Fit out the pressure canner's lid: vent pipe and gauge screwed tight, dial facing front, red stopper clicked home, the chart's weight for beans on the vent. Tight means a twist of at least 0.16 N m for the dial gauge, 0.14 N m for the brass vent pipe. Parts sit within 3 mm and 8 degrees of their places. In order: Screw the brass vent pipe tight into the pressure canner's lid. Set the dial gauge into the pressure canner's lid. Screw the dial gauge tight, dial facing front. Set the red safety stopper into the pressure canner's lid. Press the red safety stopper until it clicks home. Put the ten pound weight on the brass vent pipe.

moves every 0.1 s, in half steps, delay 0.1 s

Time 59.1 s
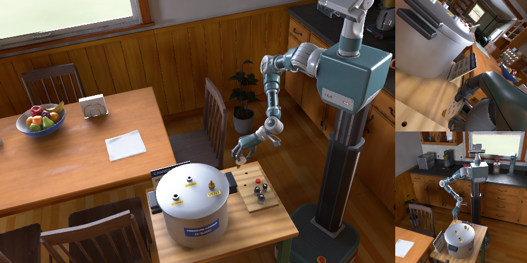C539 R526802569463593494411463475036t516522624i524565624m505581626r490540559l479540553e573728651

R456410450487498525500
R454410449488498519500t501530490i499497499r499501499l500501499e472500490
R453410448490496511500
R449412446493496505500
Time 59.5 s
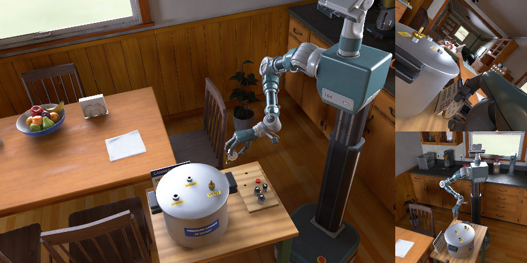C539 R516783559449585485418447478036t516522624i524565624m506581626r490542557l478541552e569729649

R442418443496496500500r500501499l500501499
R436426441496498495500e436498467
R427436437498498490500e426498457
R419448435501498485500
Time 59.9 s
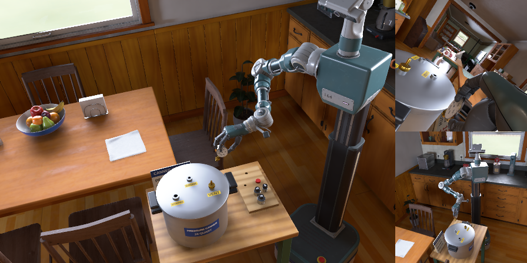C539 R503767547451585482418448479036t516522624i524565624m506581626r490543556l478542551e556729642

R413460434506498476500
R410470435510498472500t500529491
R413476438512498468500
R420482442513498466500
